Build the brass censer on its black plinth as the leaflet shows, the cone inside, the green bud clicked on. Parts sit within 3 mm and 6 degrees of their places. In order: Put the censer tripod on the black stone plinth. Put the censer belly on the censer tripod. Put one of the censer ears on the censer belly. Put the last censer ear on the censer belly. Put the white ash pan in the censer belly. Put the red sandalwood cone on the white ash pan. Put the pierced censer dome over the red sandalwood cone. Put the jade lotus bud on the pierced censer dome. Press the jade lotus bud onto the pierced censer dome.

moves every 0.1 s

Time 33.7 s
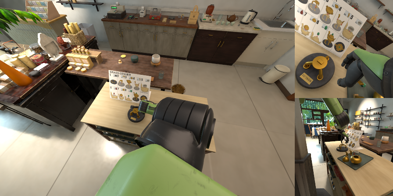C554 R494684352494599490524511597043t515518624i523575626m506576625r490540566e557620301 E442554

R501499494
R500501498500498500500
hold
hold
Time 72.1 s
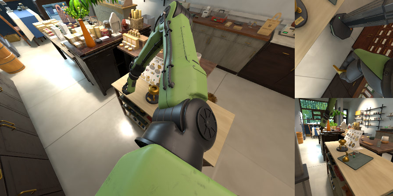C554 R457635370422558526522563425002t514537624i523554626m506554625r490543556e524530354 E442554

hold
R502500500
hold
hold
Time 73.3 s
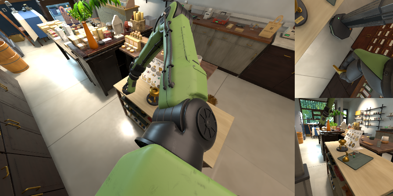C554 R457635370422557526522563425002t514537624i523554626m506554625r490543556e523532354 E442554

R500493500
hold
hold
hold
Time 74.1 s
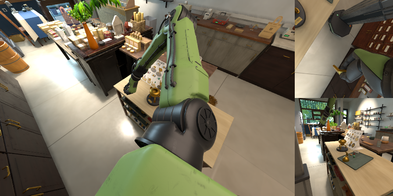C554 R460636372423555534512564424002t514537624i523554626m506554625r490543556e528533354 E442554

R520510513500521508500
R522512513500524508500
R521511514500525508500
R520511513501526508500
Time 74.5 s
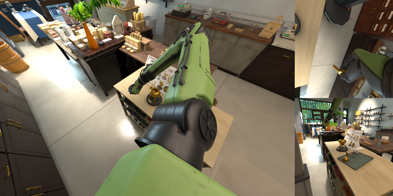C554 R469641378433546558478563425002t514537624i523554626m506554625r490543556e545544351 E442554

R520511514501526508500
R520511513501525508500
R520510514501525508500
R519510514501525507500
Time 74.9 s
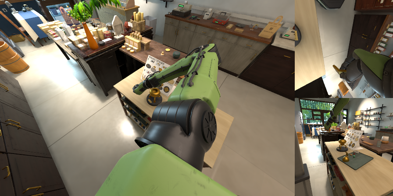C554 R478645385454539580447560440002t514537624i523554626m506555625r490543556e560558344 E442554

R517509515502526507500
R516509515502526507500
R515510515501526506500
R515510516501525506500
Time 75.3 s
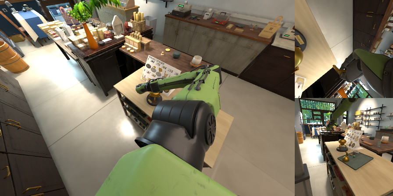C554 R486649392483535592424554465002t514537624i523554626m506555625r490543556e568575335 E442554

R513510518501526505500
R511509518500526505500
R509509519499526504500
R508508519499526504500
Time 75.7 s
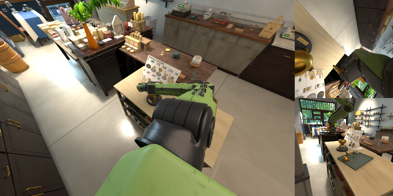C554 R492653400515535592413549495002t514537624i523554626m506555625r490543556e566592327 E442554

R507508520498526503500
R506507521497526503500
R506506522496526502500
R506504521495526502500
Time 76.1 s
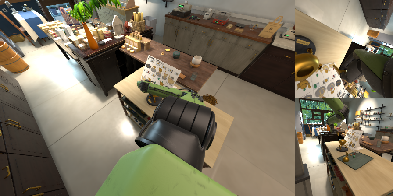C554 R496657407546541579415546525002t514537624i523554626m506555625r490543556e554606324 E442554

R506503520494526502500
R507503520494525502500
R507502519493525502500
R508501517492525502500
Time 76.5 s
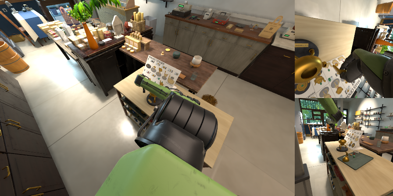C554 R500659414569550553427548549002t514537624i523554626m506555625r490543556e538611328 E442554

R508500516492525503500
R509500514492525503500
R510500512492524503500
R510505508492521504500
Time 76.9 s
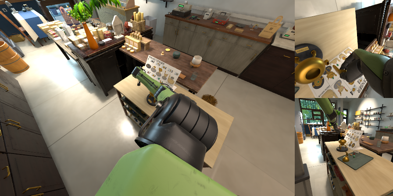C554 R504659418579557524443552564002t514537624i523554626m506555625r490543556e522607334 E442554

R509511504493516504500
R506517501496508503500t502520492i498488495m499489494
R503519499498502502500
R501513499
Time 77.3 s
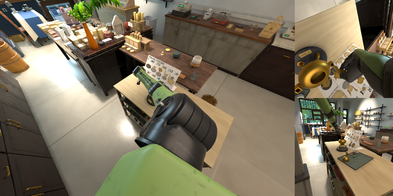C554 R506666419579561508451554568002t514537624i524554626m505554625r490543556e514604337 E442554

hold
R499500500501499500500
hold
hold
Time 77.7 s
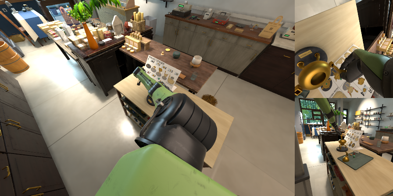C554 R506667419578561509450554568002t514537624i524554626m505554625r490543556e514604337 E442554

hold
R499501499
R499503499
R499504499500499500500
R500504499
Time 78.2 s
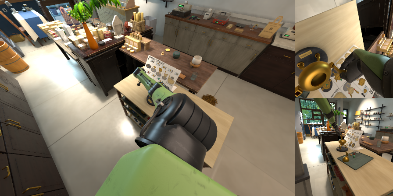C554 R506669418578562510449554567002t514537624i524554626m505554625r490543556e514604337 E442554

R500504499
R500505500500500501500
R500504500
R500504500
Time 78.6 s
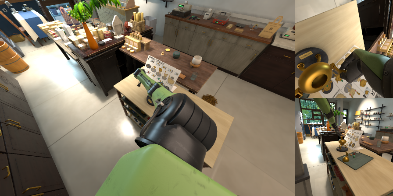C554 R506671418578562510449553567002t514537624i524554626m505554625r490543556e513604337 E442554

R500504500
R500504500
R500503500500500500500
R500501500
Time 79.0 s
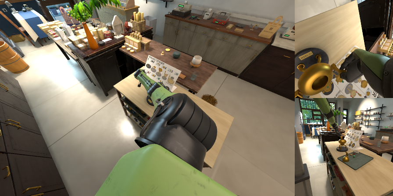C554 R506672418577563510448553567002t514537624i524553625m505554625r490543556e512604337 E442554

hold
hold
Rt501511497i499494498m500494498
Rt500501500i500499500m500499500
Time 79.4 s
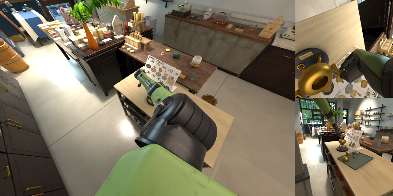C554 R506672418577563510448553567003t514536624i524553626m505555626r490543556e512604337 E442554

Rt500499500i500502500m500502500
Rt500498500i500503500m500503500
Rt500497499i500504499m500504499
Ri500504500
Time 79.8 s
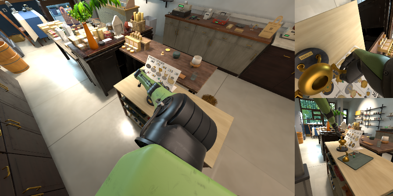C554 R506672418577563510448553567009t514533624i524557625m505558625r490543556e512604337 E442554

Rt500499500m500502500
hold
R496498500500499500500
R489494500t501500500i500502500m500501500r500498504
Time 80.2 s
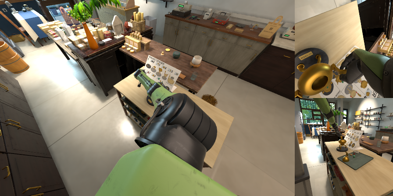C554 R505672418577563510448553567012t514533624i524559626m505560625r490543556e512604337 E442554

R483487499499499501500m501502500r500499505
R480481498r500499505
R484480498i500501500m501501500r500499506
R492482499500501500500
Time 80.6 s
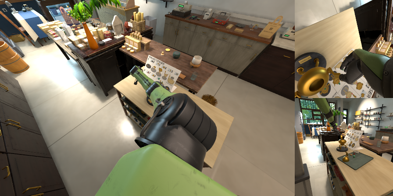C554 R499665418576564510447553566014t515533624i524561626m506562625r490541562e511604337 E442554

R499487500
R500493500r500500501
R500498499500500500500r500500501
hold
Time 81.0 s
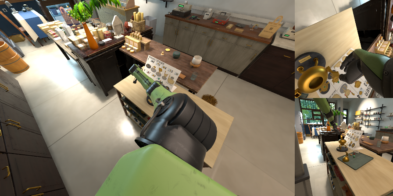C554 R498662418577563510448553567014t515533624i524561626m506561625r490540566e511604338 E442554

hold
R499495495502504501500t500496501i500503500m500503500
R499491489504509503500
R505491480507515504500
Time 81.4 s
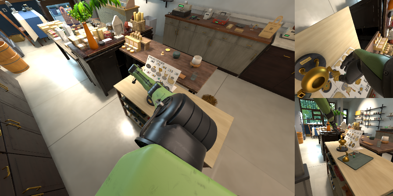C554 R498660415576565506452549573020t515529625i524564626m506564625r490540566e513605336 E442554

R513497473508519504500
R523504468508522503500
R530510466509523502500
R536514467509523501500
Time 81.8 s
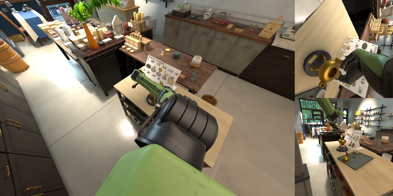C554 R508662401573568492475537590020t515529625i524564626m506564625r490540566e526610331 E442554

R539515468509522500500
R540514467509521499500
R540512466510520498500
R539509465510519497500
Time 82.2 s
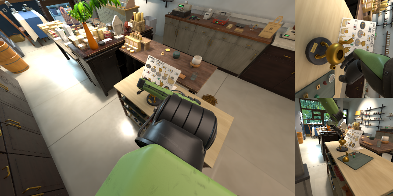C554 R524668387570569481504524597020t515529625i524564626m506564625r490540566e541612325 E442554

R539507464511518497500
R538505462511517496500
R537503461511517496500
R533500462511515496500
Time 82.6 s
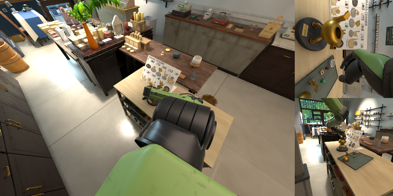C554 R539670371568569475528507596021t515529625i524564626m506564625r490540566e555610319 E442554

R528498466510513497500
R521498473508510497500
R515499481505507498500
R508500490
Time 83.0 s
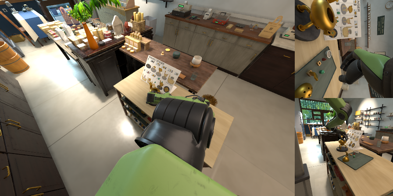C554 R547669361567570474539496592021t515529625i524564626m506564625r490540566e563607315 E442554

R502500496500501499500
hold
hold
R500500500
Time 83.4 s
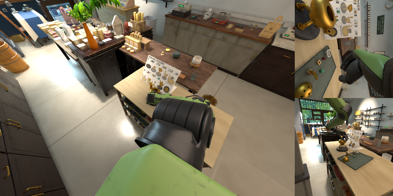C554 R547669361567569474539496592021t515529625i524564626m506564625r490540566e564607315 E442554

R500504500e500504500
R500510500e500511500
R500518500e500518500
R500524500e499523499
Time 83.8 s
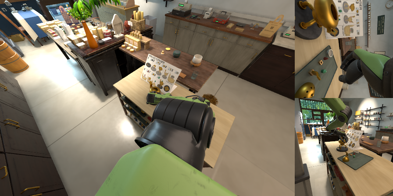C554 R548669361567569474539496592021t515529625i524564626m506564625r490540566e564606315 E442554

R499530500e498526498
R499529500e498526499
R499526500e499525499
R499524500501500499500e500523500
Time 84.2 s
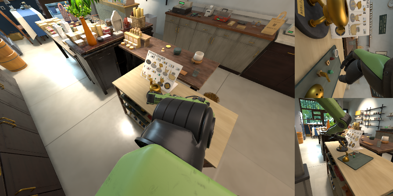C554 R548671361567569473540497592021t515529625i524564626m506564625r490540566e563606314 E442554

R499524500e500523500
R499524500e500523500
R499524500e500524500
R499523500e500523500
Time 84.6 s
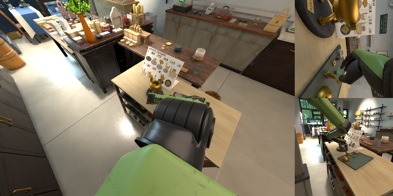C554 R548670361567570473540497592021t515529625i524564626m506564625r490540566e563606314 E442554

R499519499e501521501
R500512499e501515501
hold
R500500500
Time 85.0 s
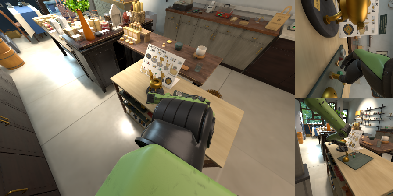C554 R547669361567569474540496592021t515529625i524564626m506564625r490540566e564607315 E442554

hold
hold
R504505498
R509509496
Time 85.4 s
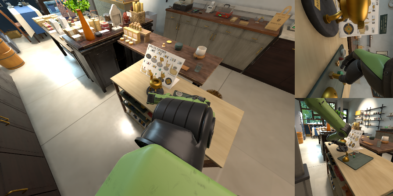C554 R549670360567569474540496592021t515529625i524564626m506564625r490540566e564607314 E442554

R514514494
R514515494500501501500
R513513495
R509510496
